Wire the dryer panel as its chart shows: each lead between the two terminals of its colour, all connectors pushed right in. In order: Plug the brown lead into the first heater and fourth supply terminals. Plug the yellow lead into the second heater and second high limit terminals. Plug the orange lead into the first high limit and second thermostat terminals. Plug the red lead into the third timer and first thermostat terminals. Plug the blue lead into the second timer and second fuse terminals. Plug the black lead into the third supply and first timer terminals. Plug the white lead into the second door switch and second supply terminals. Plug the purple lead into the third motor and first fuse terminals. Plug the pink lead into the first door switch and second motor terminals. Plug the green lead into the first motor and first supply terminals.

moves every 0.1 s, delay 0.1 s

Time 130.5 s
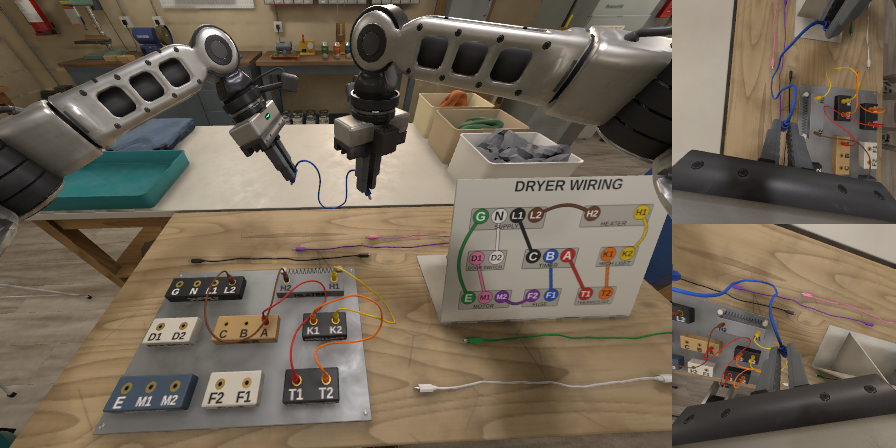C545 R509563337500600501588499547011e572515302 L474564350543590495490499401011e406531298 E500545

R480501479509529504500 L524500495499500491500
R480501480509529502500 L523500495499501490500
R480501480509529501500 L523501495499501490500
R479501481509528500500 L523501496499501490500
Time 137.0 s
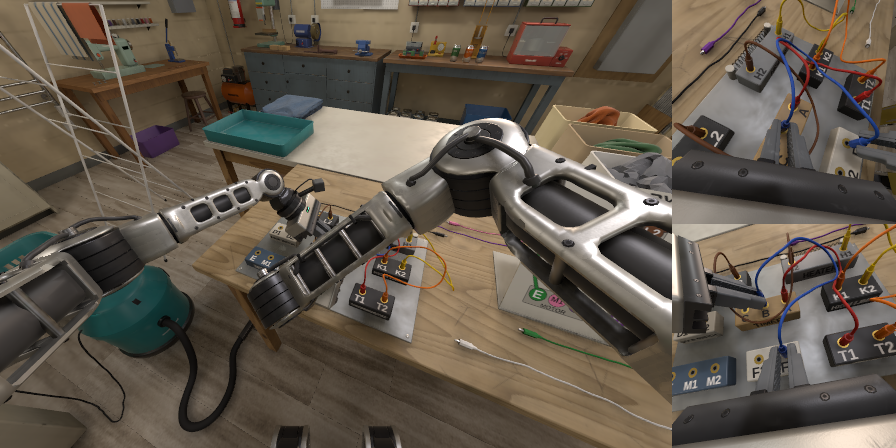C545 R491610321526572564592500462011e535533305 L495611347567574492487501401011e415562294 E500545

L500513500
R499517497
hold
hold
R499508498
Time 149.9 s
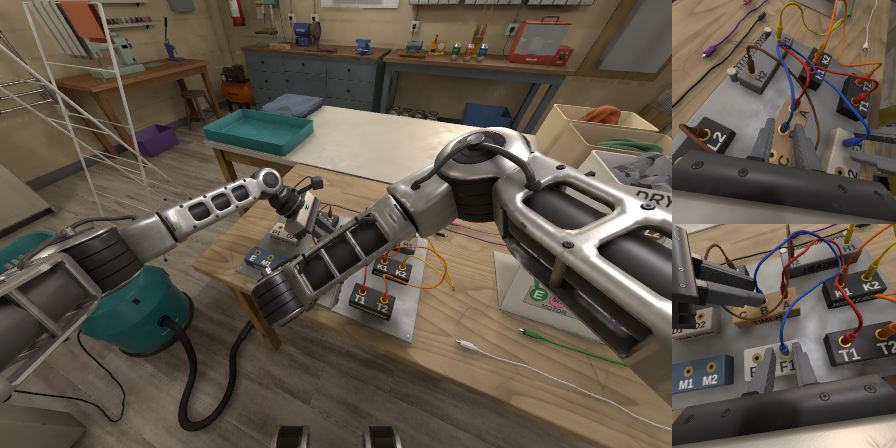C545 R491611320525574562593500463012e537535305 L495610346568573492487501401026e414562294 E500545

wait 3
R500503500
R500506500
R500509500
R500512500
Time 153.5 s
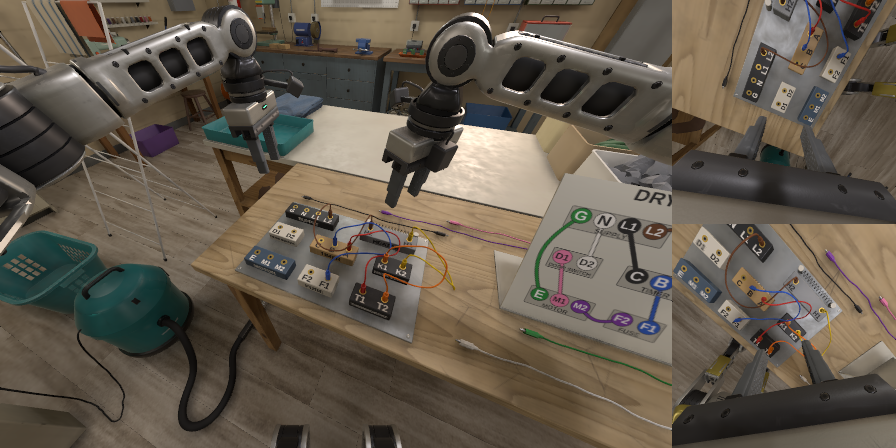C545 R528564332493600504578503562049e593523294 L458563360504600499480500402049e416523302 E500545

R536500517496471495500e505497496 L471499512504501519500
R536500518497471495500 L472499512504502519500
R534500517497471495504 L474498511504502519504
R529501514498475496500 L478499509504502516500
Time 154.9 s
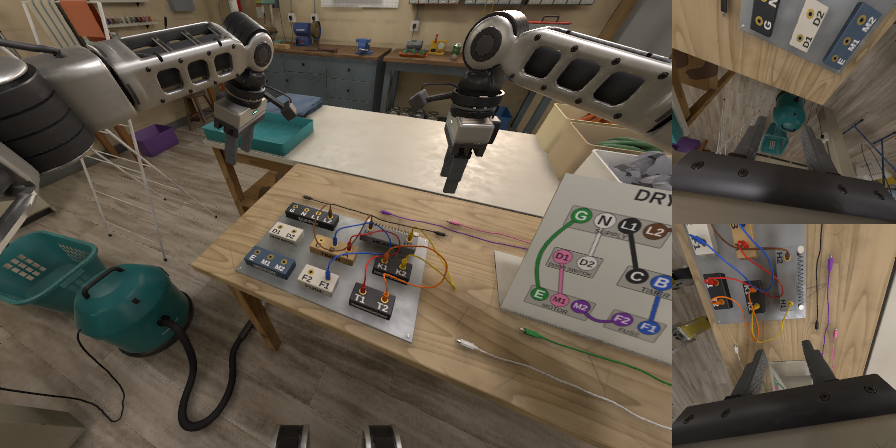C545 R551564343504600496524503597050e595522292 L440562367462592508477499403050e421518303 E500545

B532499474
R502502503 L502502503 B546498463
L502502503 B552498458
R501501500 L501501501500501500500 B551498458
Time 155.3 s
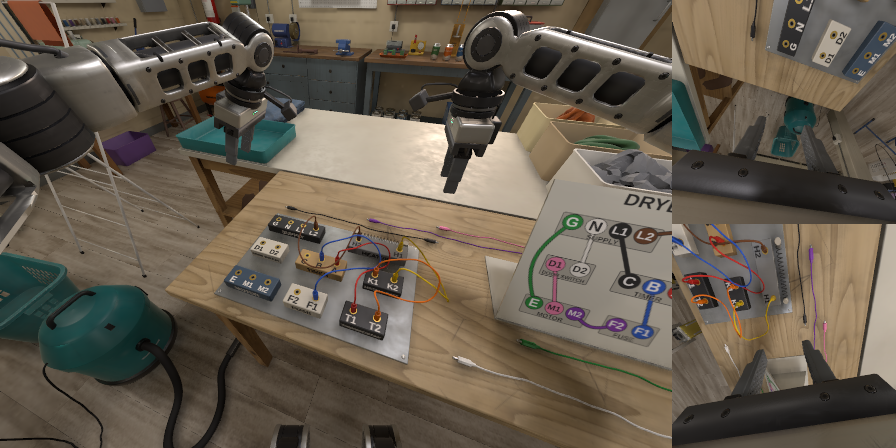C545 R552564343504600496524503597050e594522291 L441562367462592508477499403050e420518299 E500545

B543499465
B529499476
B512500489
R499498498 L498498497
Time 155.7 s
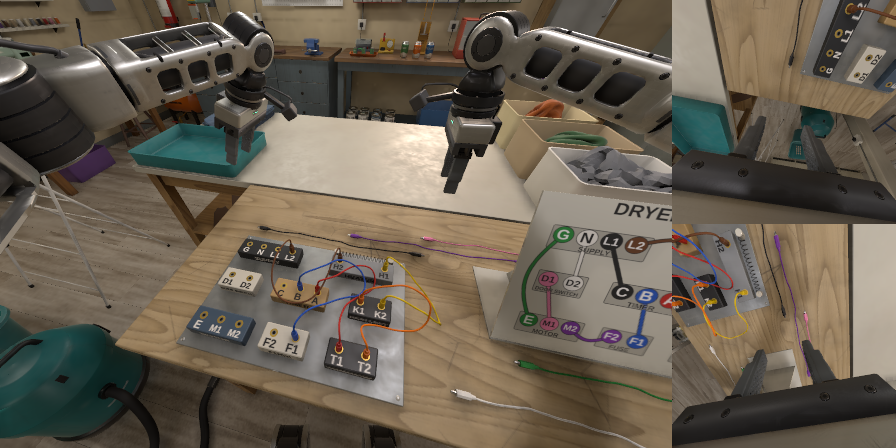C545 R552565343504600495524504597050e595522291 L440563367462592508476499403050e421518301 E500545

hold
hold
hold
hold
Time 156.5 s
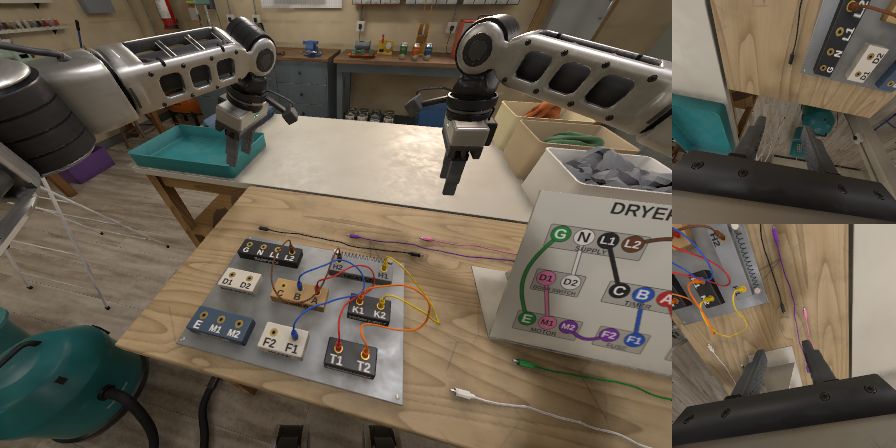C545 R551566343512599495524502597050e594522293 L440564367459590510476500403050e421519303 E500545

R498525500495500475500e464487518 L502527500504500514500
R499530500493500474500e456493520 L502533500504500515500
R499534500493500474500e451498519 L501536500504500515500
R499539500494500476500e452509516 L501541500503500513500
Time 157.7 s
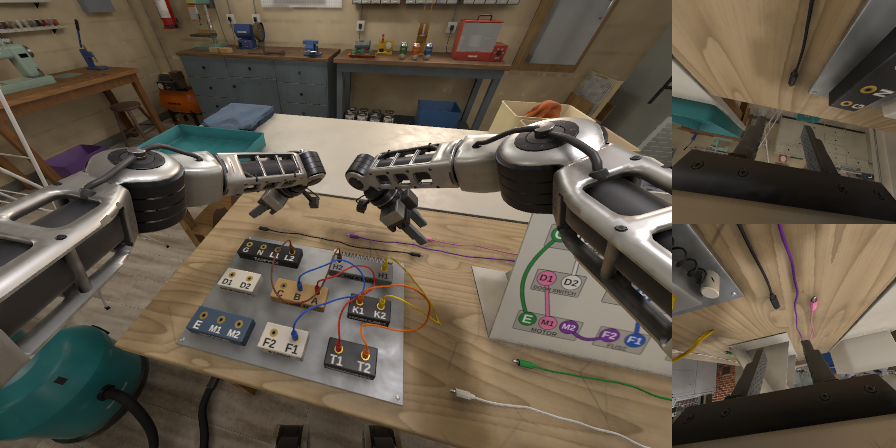C545 R550601343572567481525500597050e556533306 L441601367428567518476500403050e437541305 E500545

hold
hold
L500500500
L500500499
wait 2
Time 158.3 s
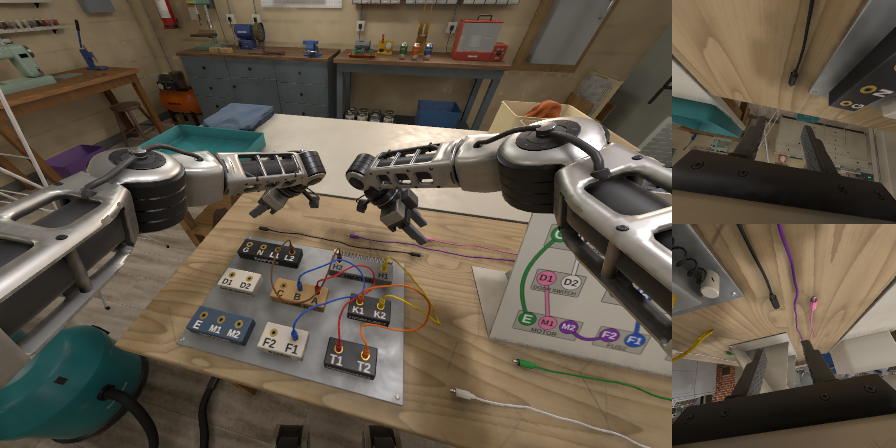C545 R550601343572567481525500597050e556533306 L442601367428567517476500403050e437541305 E500545

hold
R500514500500499500472 L500514499500500500471
R500528499 L499527499
R500534499499500499500 L499533499
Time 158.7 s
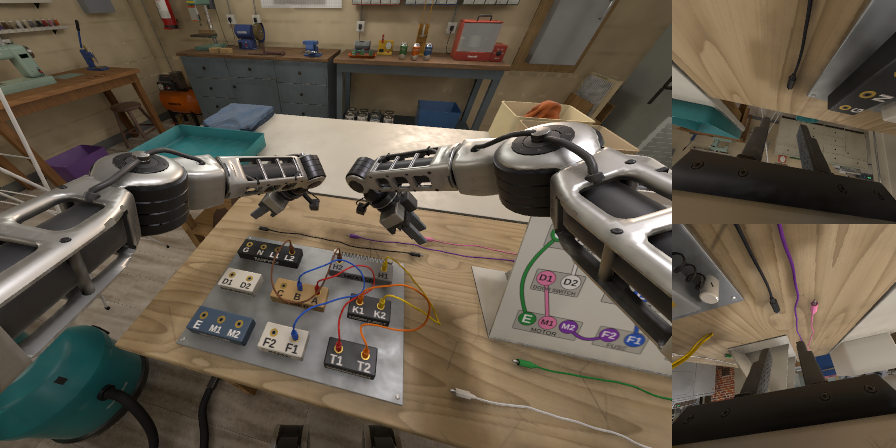C545 R550605343572567482525500597023e555534307 L441605367428567517476500403024e438542306 E500545

R500531500 L500530500
R500526499 L500526499
R500522500 L500522500
R500517500 L500517500
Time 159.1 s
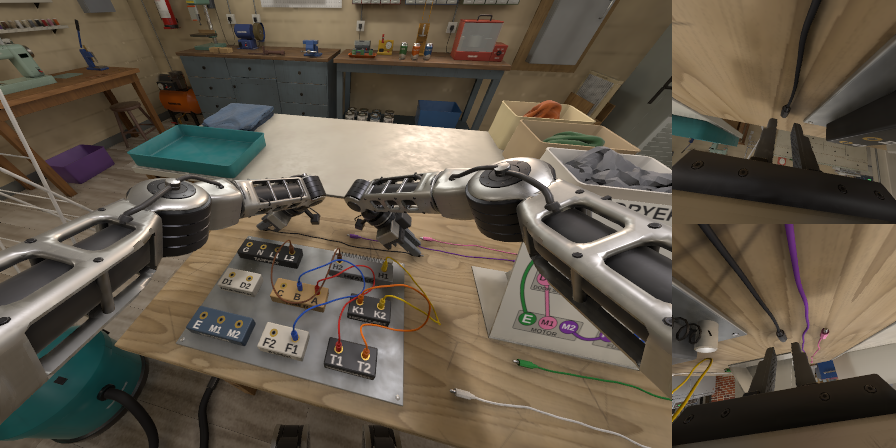C545 R550617343572566481525500597022e551544305 L441617367428567517477500403021e442550304 E500545

R500512500 L500512500
R500506500 L500506500
hold
hold
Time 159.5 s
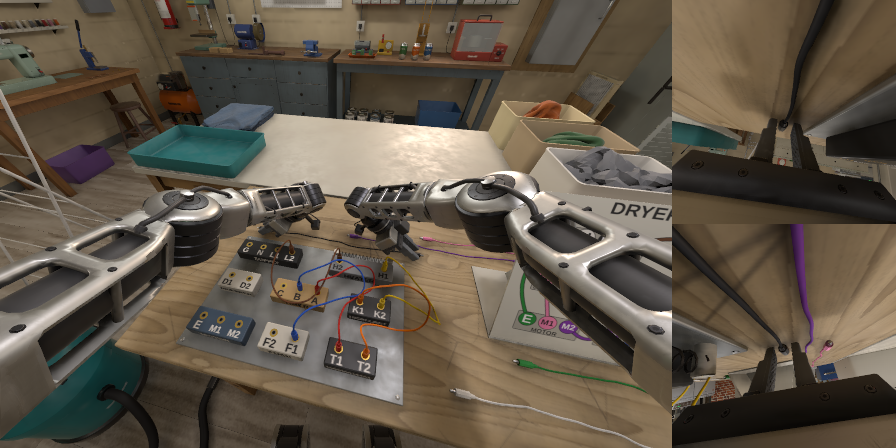C545 R550621343572566481525500597022e549548304 L441621367428567517477500403021e445554302 E500545

R500502500500499500478 L500501500500500500479
hold
L500501500
R500502500500500501500
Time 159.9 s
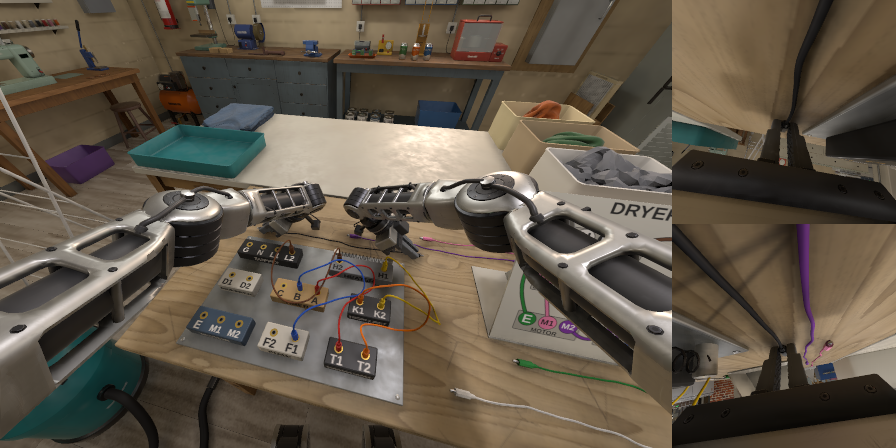C545 R550621343573566482524500597010e549548304 L441621367428567518476500403011e445554303 E500545

hold
hold
R499479500501500503500e513476505 L502479500499500498500
R497456500502500506500 L503456499499500495500e472465511
R496439501503501509500 L503438500499499493500
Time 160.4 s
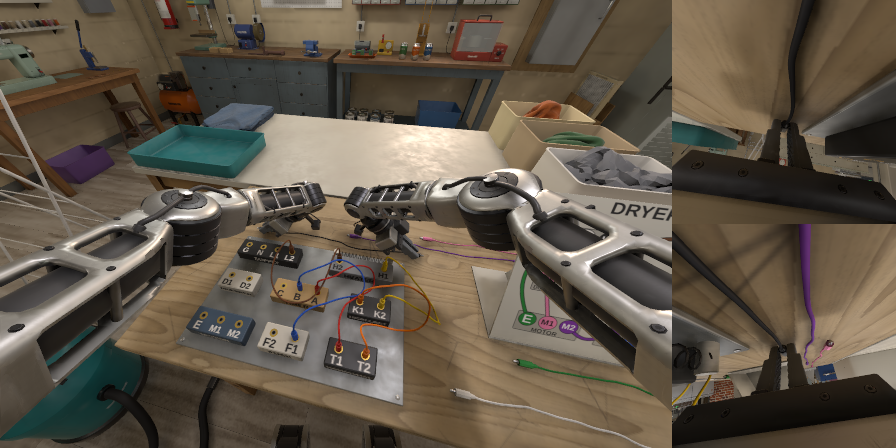C545 R550619342572567482524500597010e551545305 L442619366428568517476500403011e443552303 E500545

R495435500502501511500 L504434498497499491500
R495433501503501515500 L506432499497500489500
R495435500504500519500e539455488 L506434499497500488500
R495441500506500524500e543462483 L506440498496499486500
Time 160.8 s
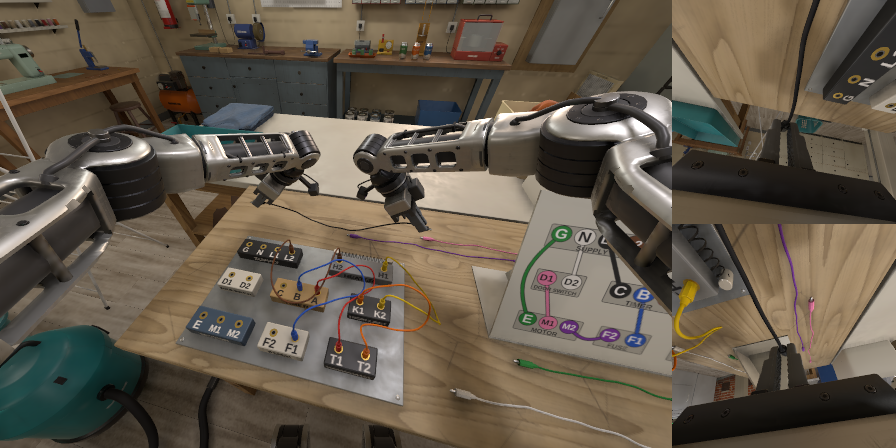C545 R548592343559579485524500597010e566524305 L444592366438577515476500403011e431534305 E500545

R493450500507501528500e544473480 L506449498496500484500
R487461498507505529500 L506460497496500483500
R479470494508508528500 L507469494495500481500
R468479490509513525500 L507479491494499479500
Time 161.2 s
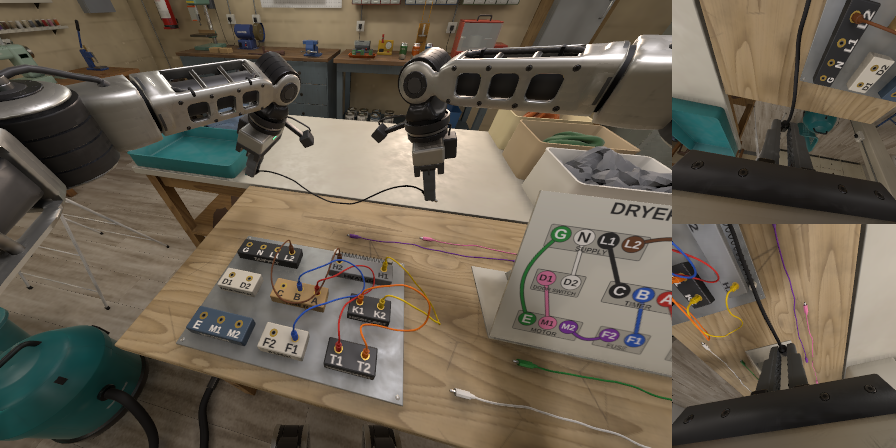C545 R544570343524597494527500596010e583512297 L446570365457590511476500403011e424523304 E500545

R459486486509518522500 L506486488495499478500
R452493483509522519500e509499494 L506493486495500478500
R448498480509524517500e503497497 L506498484495500478500
R445500479510525515500e494495502 L507502483494499478500e475509490
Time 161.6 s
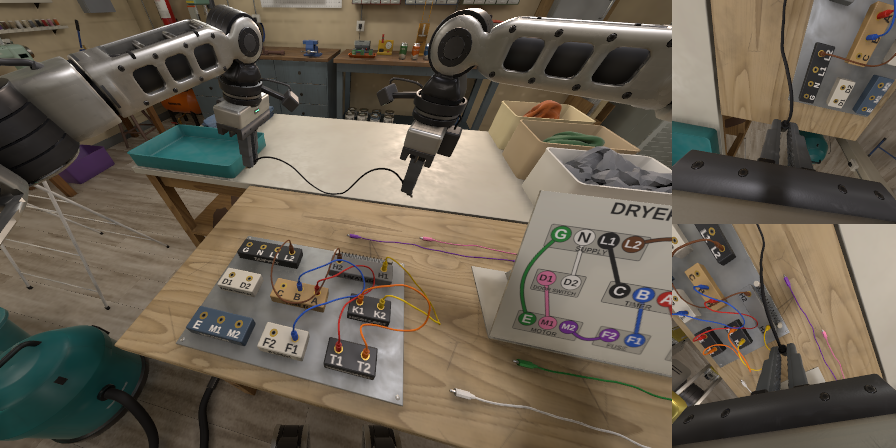C545 R528563337491599506550499586010e592512293 L449563360487599504477500403011e415522301 E500545

R444501480511526513500e485492507 L507503483494499478500
R444502480511526511500e474488511 L508502483495499478500
R444502480512526511500 L507502483495499478500
R444501480514526509500 L507502483495500478500
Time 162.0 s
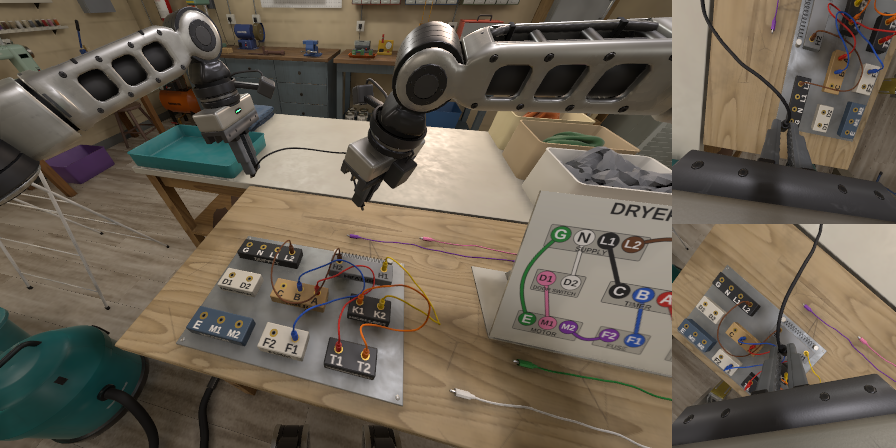C545 R504564328479594527579499562010e585508295 L452563353519598496478500402011e404527296 E500545

R444501480515527508500 L508503483495500478500
R444506480515527507500 L508507483495499478500
R446513482515526505500 L507514484495499478500
R456529486512521503500e418510499 L506531487496500482500
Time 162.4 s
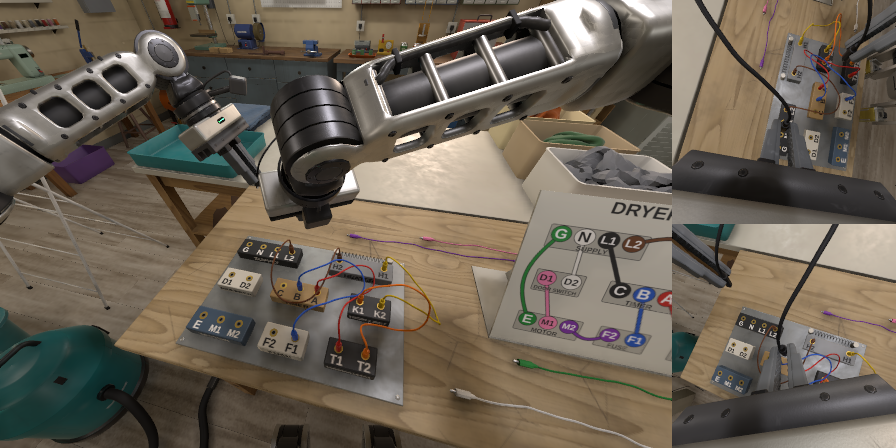C545 R480565320485583554596500527010e558502301 L456565346549586490479500402011e395536290 E500545

R469546490509514502500e435523497 L504547491497500488500
R485558495505507502500e459531500 L503557496498500494500
R496560498e476536502 L501560499
R500555500e493541506 L500555500
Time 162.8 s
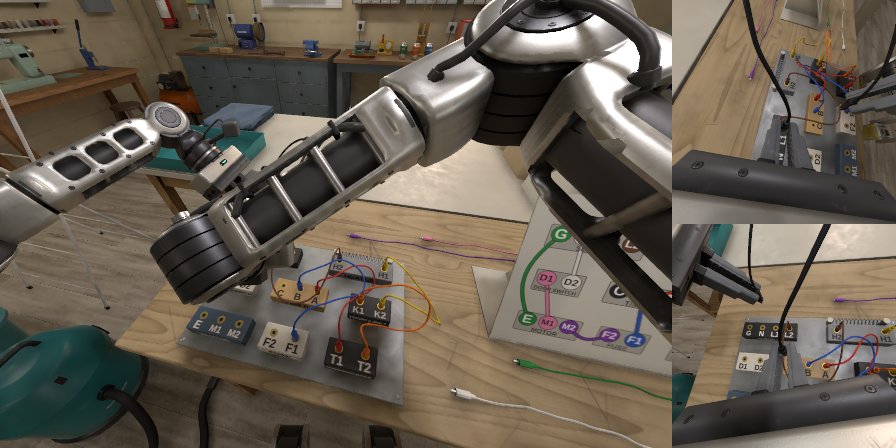C545 R466582315496574567600500505010e530511301 L458583342565574486479500402011e391548284 E500545

R500546500e500546506 L500546500
R501535500e503542505 L500534500
R501525500e504533502 L500524499e503506499
R501513500e504519501 L500512500
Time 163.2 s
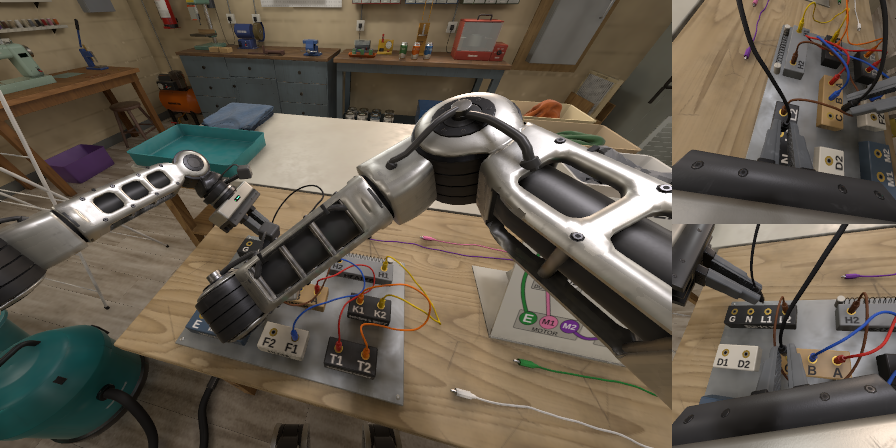C545 R466602315496574567600501505010e528528302 L458602341565574486479500402011e393555283 E500545

hold
hold
hold
hold
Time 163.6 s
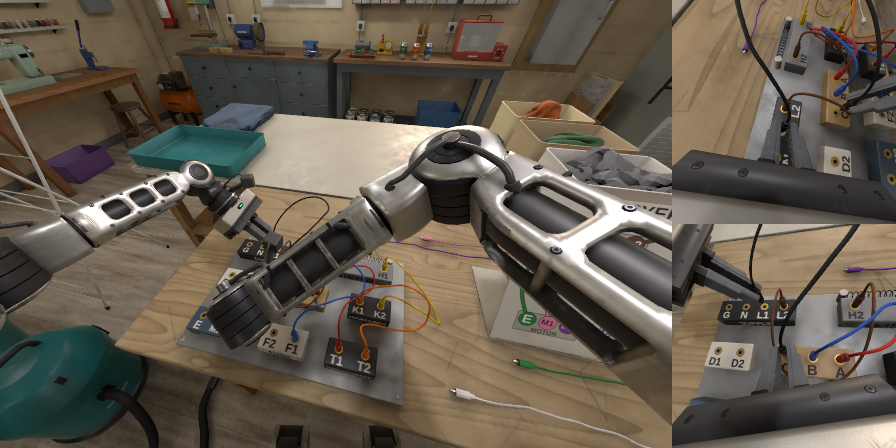C545 R466606315496574567600501505010e529534303 L458606341565575486479500402011e394556283 E500545

hold
hold
R500499499
hold
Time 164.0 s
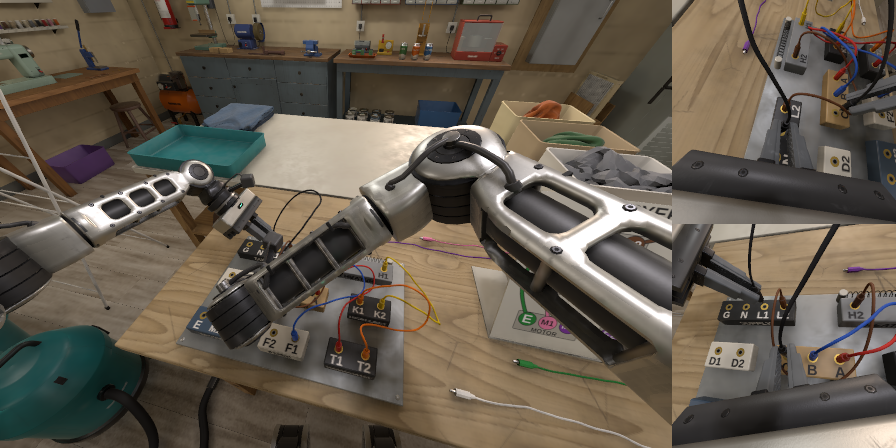C545 R466606315496574567600501505010e529534303 L458606341565575486479500402011e394556283 E500545

hold
hold
hold
hold
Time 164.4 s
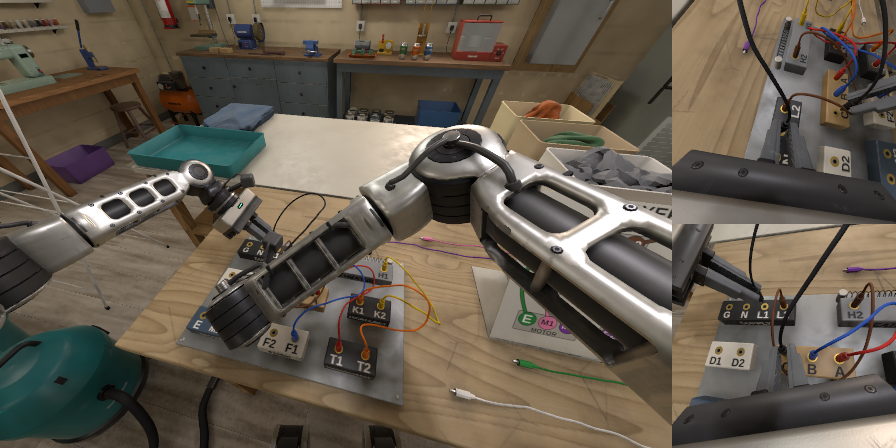C545 R466605315496574567600501505010e529534303 L458606341565575486479500402011e394556283 E500545

R499505500 L500504500
R499510500e500513499 L500508499
R500512500e502518499 L501510499
R500510500e502515499 L500510500
R500509500e502513499 L500510500
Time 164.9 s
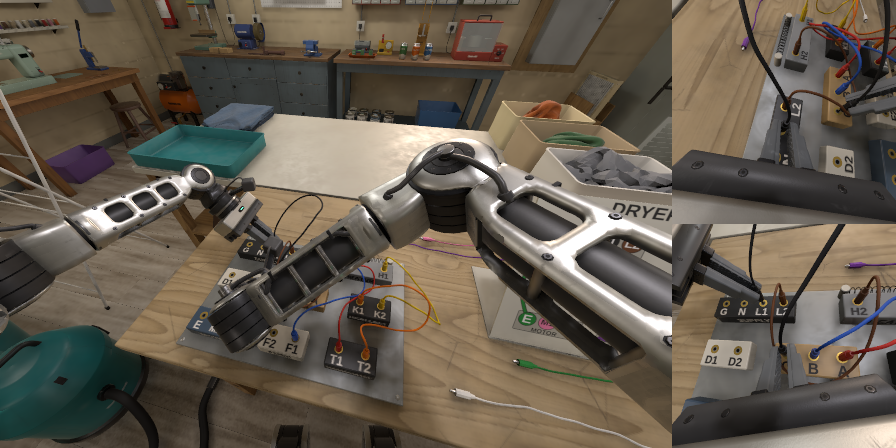C545 R466609315496574567600501505010e529538302 L458609341565575486479500402011e394557283 E500545

R500510500e503513499 L500511500
R500512500e502515498 L500512500
R500513500e503515498 L500514499
R500510500 L500512499
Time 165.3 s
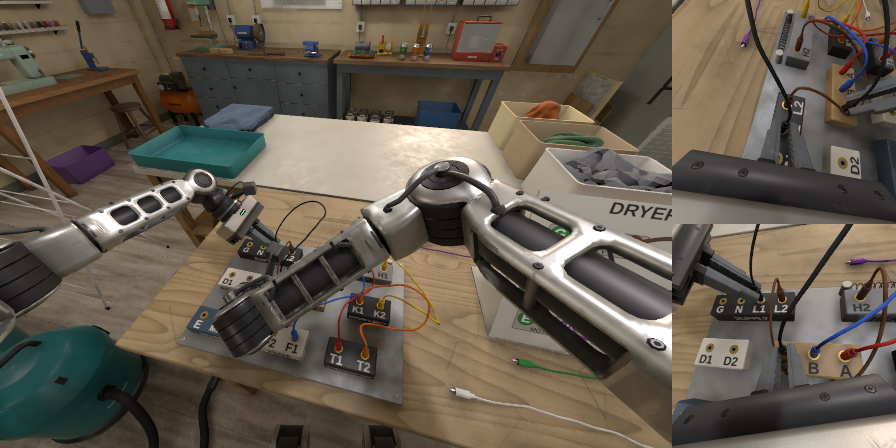C545 R466612315496573568600501505010e530543302 L458611342566574486479500402011e395558284 E500545

hold
R499510500
hold
hold
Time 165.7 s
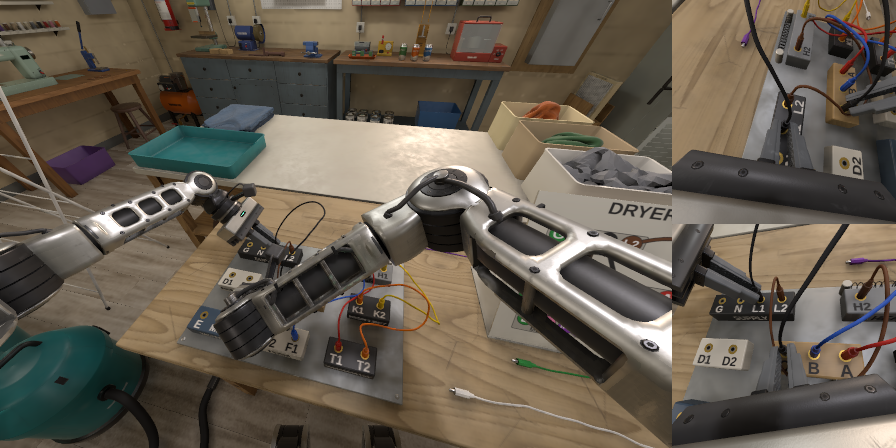C545 R466612316496572569600501504010e530545303 L458612342566574487479501402011e395559284 E500545

hold
hold
R499506500 L500506500
R499502500497499500516 L500501500499500502515
R500501500
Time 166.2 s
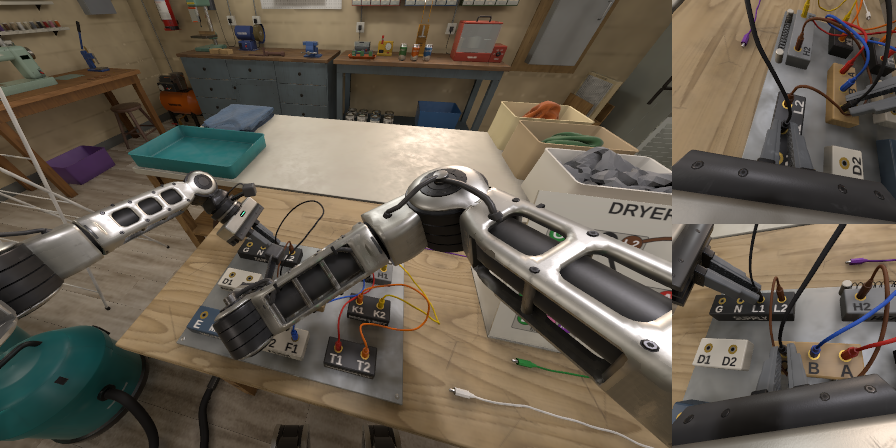C545 R466612315497573569600501504010e530545302 L458612342566574486479500402011e395559284 E500545

R500500500 L500500499
L500499499501500500500
R500496499 L499496500
R500480498 L497480501500500500500
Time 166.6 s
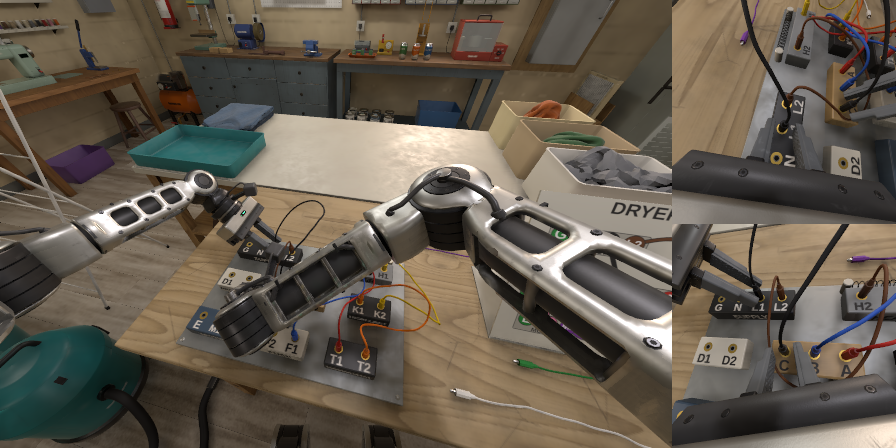C545 R466612315496574567600501505026e531544302 L458611341565574486479500402026e395558283 E500545

R500460495499500499500 L495459502499500500500
R500446493497501499500e504470505 L493445503
R500439493495501499500e507466505 L493440502
R501437494491500499500e509468503 L493438502e496486501
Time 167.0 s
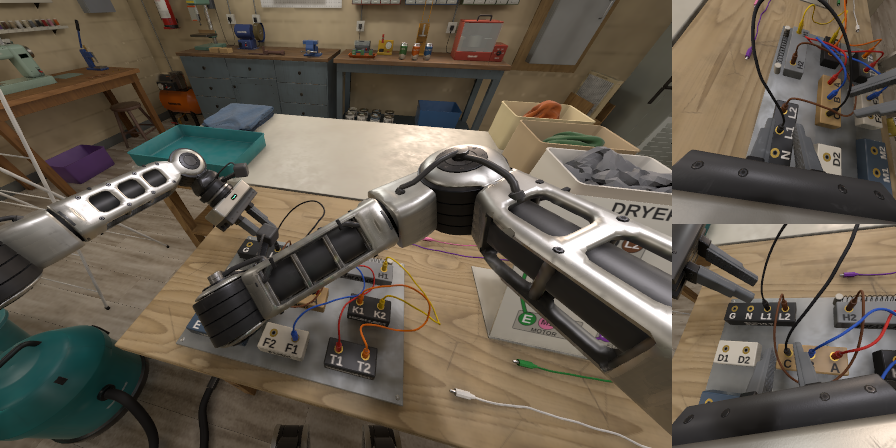C545 R466597313497576565600500505026e532536304 L456597342565574486479499402026e392553283 E500545

R501438495487500499504 L495439501500500500505e496474505
R504444499481497498500 L498446500500499501500
R510451505476494498503 L500452498500498502500
R520463514476488497500 L505465494500496504500
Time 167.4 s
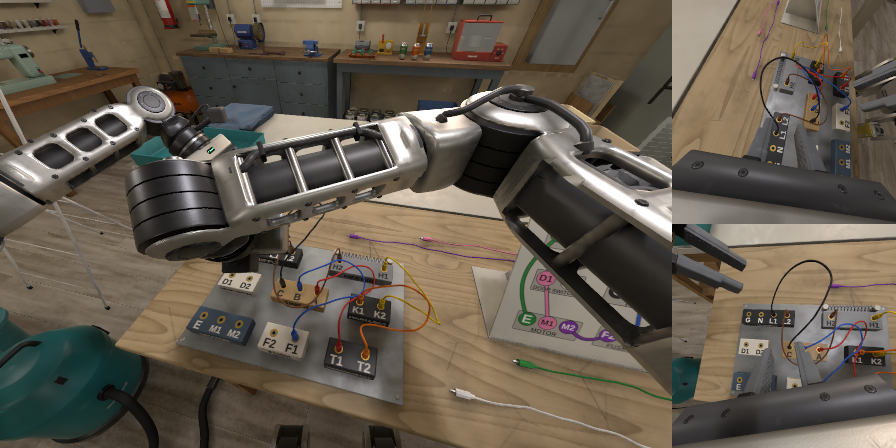C545 R467571311497587550600500507030e537524305 L454571343565575487480500402031e390542285 E500545

R529472521479482497504 L508473491501493507504
R535480525481478496500e537488500 L509480489501491508500
R537484527484476495505 L509484488501490508505
R538486529486475494500e522488498 L510487487501490508500e495486499
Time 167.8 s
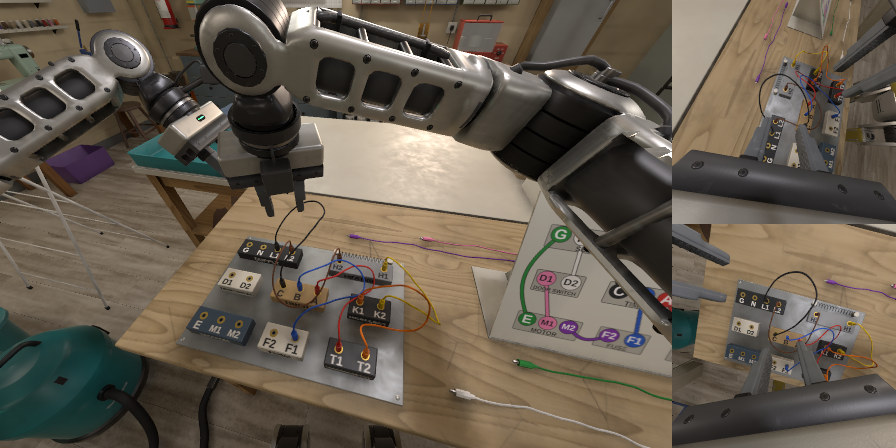C545 R478557319494598518595501530035e551520306 L456558339559580494490499401035e388536284 E500545

R540489529487474493503e517484496 L510488487500490509503
R541490530489474492500e510479495 L510490486500490509500
R540491531490474491500e501476494 L511491486499490509500
R539491531490473490500e493475493 L511491486499490509500
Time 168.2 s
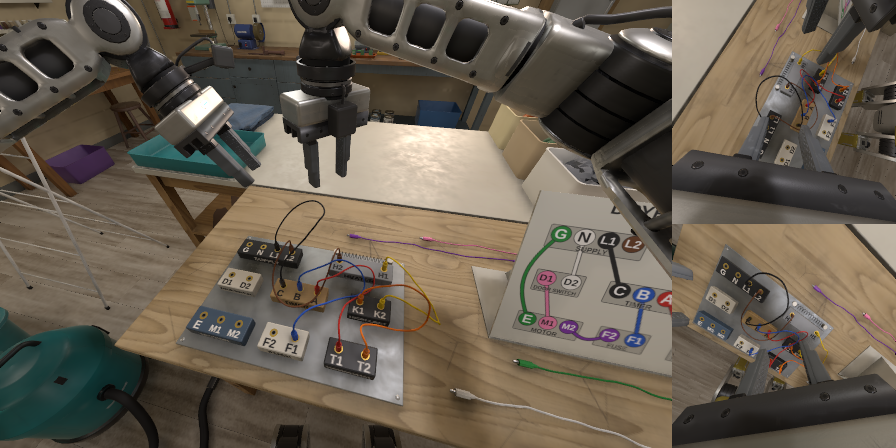C545 R495552331500600497578501563043e559514304 L461553333548588502505500400043e387531284 E500545

R540491531491473490504e486477494 L511490486499490509504
R540490531493473489500e482481494 L511490486498490509500
R540490532495473489500e479490498 L511491487498490509500
R539490532496473488500e480498499 L511491487498490510500
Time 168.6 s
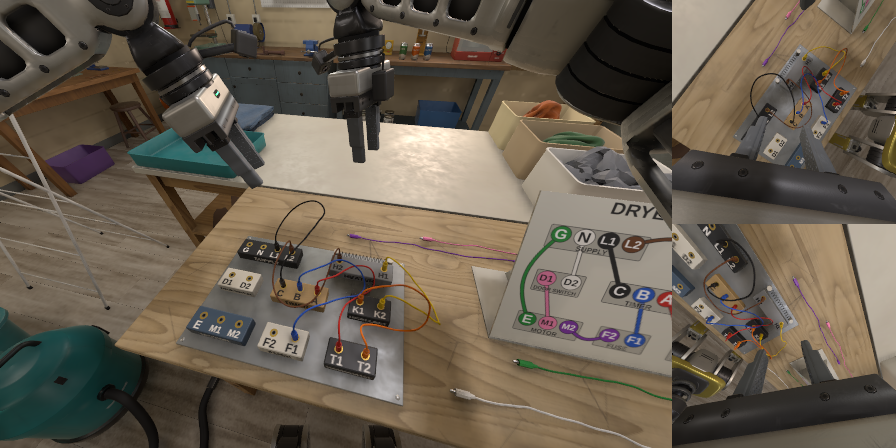C545 R512548344518598487548503588047e554504302 L465549327535593507520500402047e390525286 E500545

R539491532497473487500e480501500 L511490486497489509500
R539491532498473486500e484501500 L511490486497489509500
R539491532499472486505 L511490486497490509505
R538492532500472486500 L511491486497490508500
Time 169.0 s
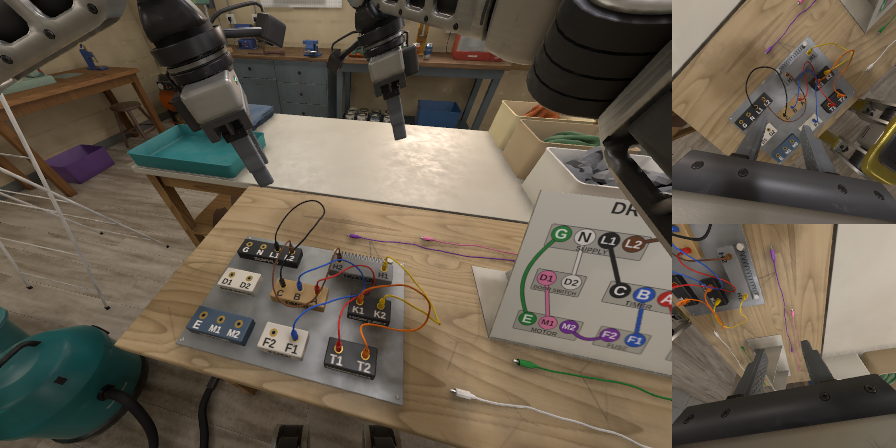C545 R529544358538592493512503599047e546504302 L470544321521597508536500407047e397518291 E500545

R538492532502473486500 L512491486496490508500
R538491532504473486500 L512490486495490508500e521478506
R537492532505473487500 L512490486495490508500e521472502
R536492530505473488500 L511490487496490508500e519471499
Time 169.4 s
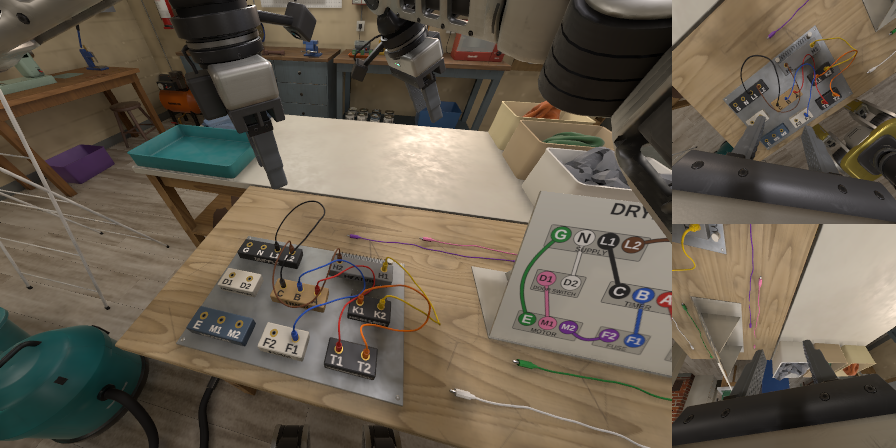C545 R545540371554583513473502596052e550503301 L475541315508600505549500413052e405510294 E500545

R534492529506474489503 L510491487496490507500e519473498
R531492526507477491500 L510492488495491506503e517475496
R525494521506482493500 L508493491496492505500e515479495
R514497512504489496500 L505496495498496503495e509488497
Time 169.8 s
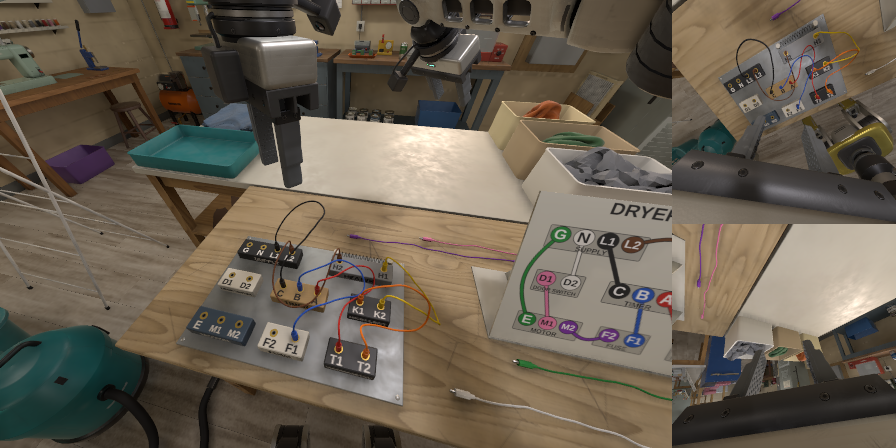C545 R560536384557572541440502580052e565500299 L480537310497600498561501421055e413498293 E500545

R504499504501496498496 L501499498499499501500e503495499
hold
hold
R501500500
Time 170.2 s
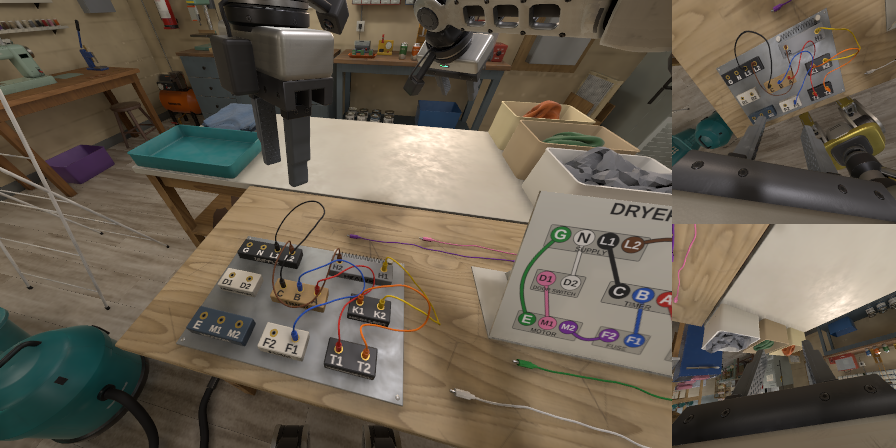C545 R563536387555568548432503574049e569499298 L481536309494600496564501423050e416495292 E500545

hold
hold
hold
B499500498
B498500491
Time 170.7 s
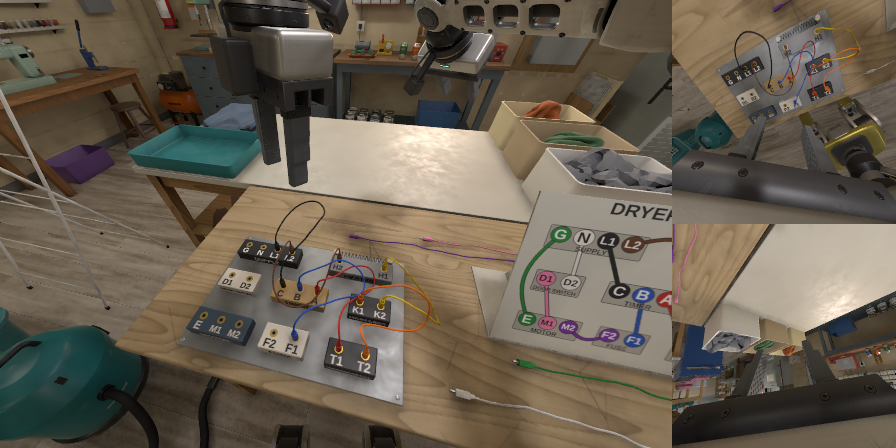C545 R563535387555568548433503574049e569499298 L481536309494600496564501423050e416495292 E500545

B497500481
B496500470
L501500500 B494500461
R501500499 B493500452
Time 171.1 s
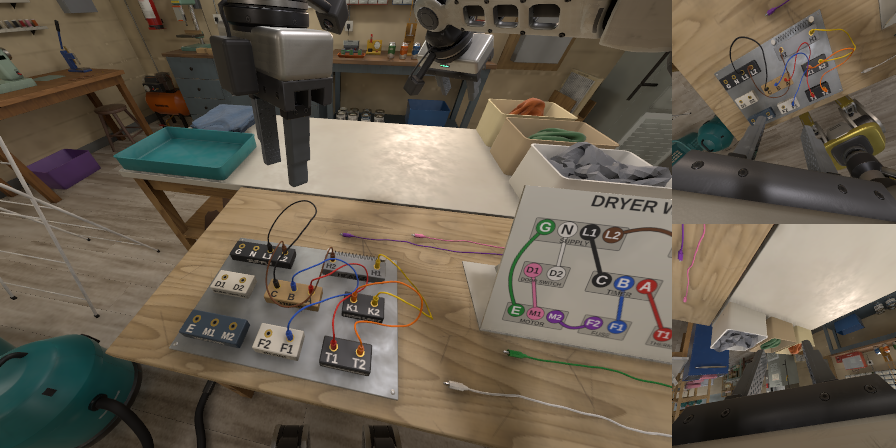C545 R563535387555568548433503574049e569499298 L481536309494600496564501423050e416495292 E500545

L501499500 B492501444
R502500499 B491501436
L501500500 B490501430
B489500426
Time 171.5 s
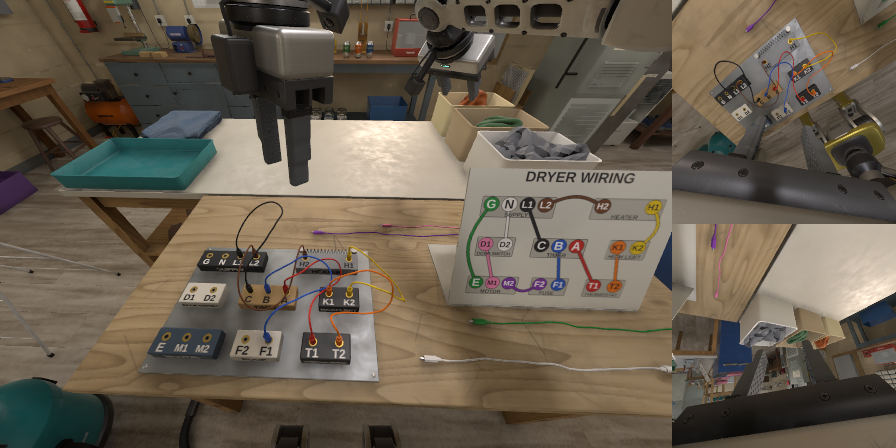C545 R564536386555568548433503574049e570499297 L481536309494600496564501423050e416495292 E500545

B489500422
L500500500 B488501420
R500500500 B488501418
B488501419
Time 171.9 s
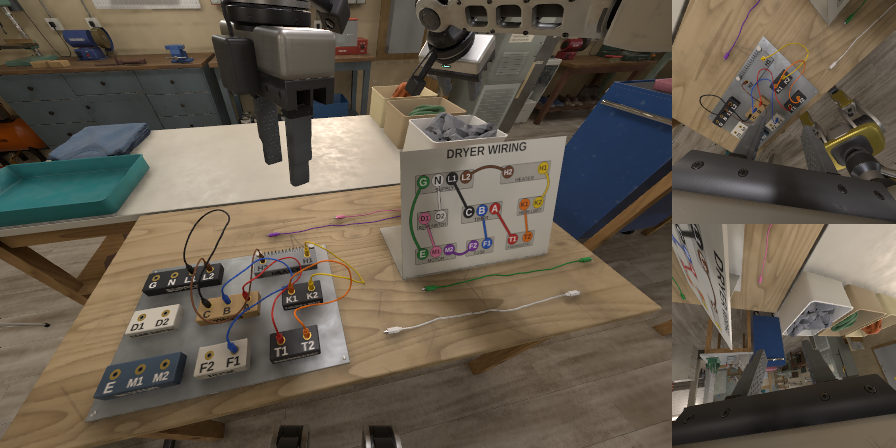C545 R564536386555568548433502574049e570499297 L481536309494600496564501423050e416495293 E500545

B489501420
B489501423
B489501427
B490501433
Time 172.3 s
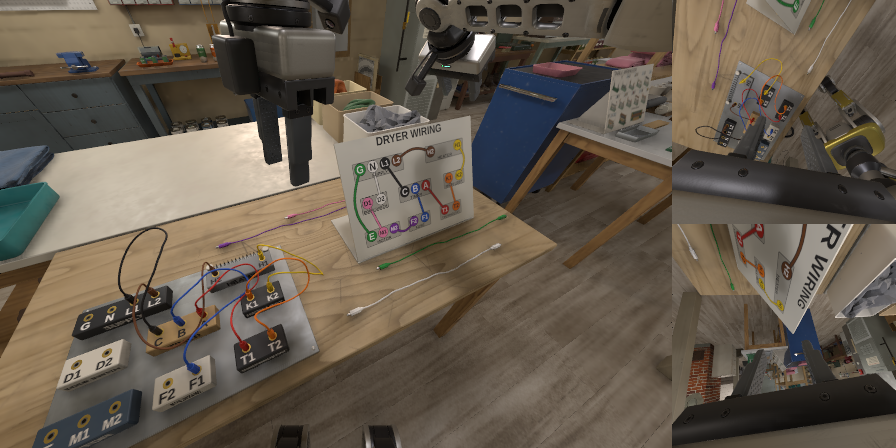C545 R564536386555568548433502574049e570499297 L481536309494600496564501423050e416495293 E500545

B491500439
B492500447
R499500501 B494500455
L499500500 B495500464
